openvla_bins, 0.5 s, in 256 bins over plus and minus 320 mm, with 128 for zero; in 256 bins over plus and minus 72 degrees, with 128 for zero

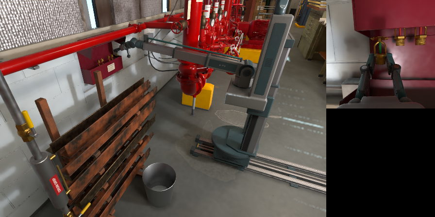R -446 -556 1781, -81 10 58, -47 47 -74, 26. Base. Camera 1464, 0 -84 -54

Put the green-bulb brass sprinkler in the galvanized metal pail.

168 141 110 125 125 119 0 128 128 128
